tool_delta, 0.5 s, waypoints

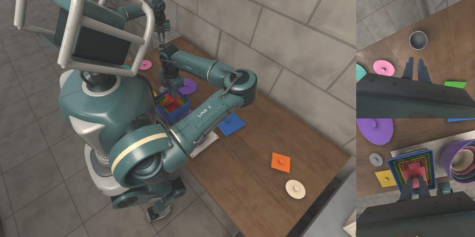R -41 653 582, 0 100 0, 63 0 -78, 17. L -118 714 1080, 0 100 -1, 100 0 4, 13. Base. Camera 811, -2 83 56, 100 2 0

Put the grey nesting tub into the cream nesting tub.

R495496552500500500495 L537500524500501488500 B500500500
